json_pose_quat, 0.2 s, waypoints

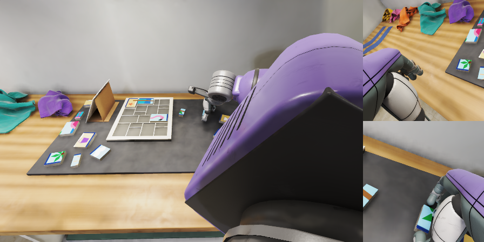R 325 -564 14, 16 2 -99, 26 -96 3, 30, tips 16 16 107, 16 78 108, 6 43 74, -10 40 66. L 484 -31 206, 0 0 -100, -100 0 0, 96, tips 15 12 123, 21 -106 124, 4 -106 125, -13 -107 122. Base. Head -61 40. Camera 158 -74 404, 38 -67 -64, -87 -49 0
{"right": {"position": [0.325, -0.564, 0.014], "rotation": [0.003, 0.988, 0.133, 0.081], "gripper": 0.030, "thumb": [0.016, 0.016, 0.107], "index": [0.016, 0.078, 0.108], "middle": [0.006, 0.043, 0.074], "ring": [-0.010, 0.040, 0.066]}, "left": {"position": [0.484, -0.031, 0.206], "rotation": [0.000, 0.707, -0.707, 0.000], "gripper": 0.096, "thumb": [0.015, 0.012, 0.123], "index": [0.021, -0.106, 0.124], "middle": [0.004, -0.106, 0.125], "ring": [-0.013, -0.107, 0.122]}, "base": [0.000, 0.000, 0.000], "head": [-1.056, 0.698]}

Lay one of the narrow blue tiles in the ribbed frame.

{"right": {"gripper": 0.021, "thumb": [0.017, 0.024, 0.106], "index": [0.017, 0.070, 0.108], "ring": [-0.010, 0.041, 0.066]}}
